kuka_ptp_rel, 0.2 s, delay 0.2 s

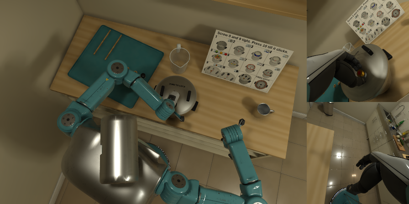R joints 56 75 -52 127 78 -115 163, 330 -382 238, 14 27 -95, -41 -86 -30, 66, tips 15 7 124, 21 88 125, 4 88 125. L joints 86 2 -99 105 47 -99 116, 407 -41 189, 1 0 -100, -98 -22 -1, 29, tips 15 -25 124, 24 -69 125, 6 -69 125. Torso joints 418. Base. Camera 60 -190 1395, 23 19 -95, 51 -86 -5

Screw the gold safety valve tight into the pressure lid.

R: GRIP(65.9)
L: GRIP(23.4)
L: SET_thumb({thumb_x -0.1, thumb_y -4.1, thumb_z 0.0})
L: SET_index({index_x -0.9, index_y 3.6, index_z 0.0})
L: SET_middle({middle_x 0.0, middle_y 4.9, middle_z 0.0})
